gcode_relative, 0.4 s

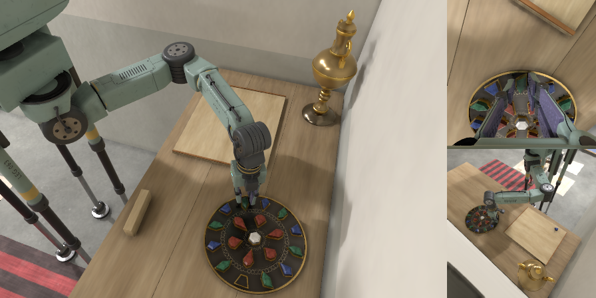R 721 108 38, 0 0 -100, 81 58 0, 25. Base. Camera 862 -341 794, -28 59 -76, 90 43 0

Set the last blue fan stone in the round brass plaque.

G91 G1 X-14.8 Y18.2 Z27.2 A0.0 B0.0 C0.0 S31.6
